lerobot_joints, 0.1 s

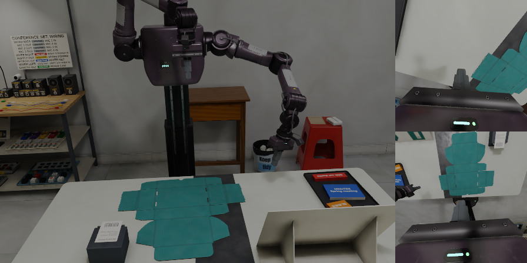R joints 159 -7 -135 93 -24 64 -157, 439 57 562, 0 -1 -100, 0 -100 1, 0. L joints 31 69 -52 80 -68 0 116, 410 419 144, 0 -25 -97, 41 -88 23, 0. Torso joints 877. Base. Camera 1690 23 846, -92 4 -38, 7 100 -4
{"right_j1.pos": 158.8, "right_j2.pos": -7.5, "right_j3.pos": -135.2, "right_j4.pos": 93.2, "right_j5.pos": -24.0, "right_j6.pos": 64.4, "right_j7.pos": -157.4, "right_grip.pos": 0, "left_j1.pos": 31.3, "left_j2.pos": 69.0, "left_j3.pos": -52.4, "left_j4.pos": 79.8, "left_j5.pos": -67.7, "left_j6.pos": 0.3, "left_j7.pos": 115.7, "left_grip.pos": 0, "t1.pos": 877.2, "forward.pos": 0.0, "left.pos": 0.0, "turn_left.pos": 0.0}

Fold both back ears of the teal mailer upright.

{"right_j1.pos": 158.9, "right_j2.pos": -7.5, "right_j3.pos": -135.1, "right_j4.pos": 93.2, "right_j5.pos": -24.0, "right_j6.pos": 64.6, "right_j7.pos": -157.4, "right_grip.pos": 0, "left_j1.pos": 38.3, "left_j2.pos": 60.3, "left_j3.pos": -61.1, "left_j4.pos": 77.0, "left_j5.pos": -67.1, "left_j6.pos": -5.2, "left_j7.pos": 116.4, "left_grip.pos": 0, "t1.pos": 876.0, "forward.pos": 0.0, "left.pos": 0.0, "turn_left.pos": 0.0}
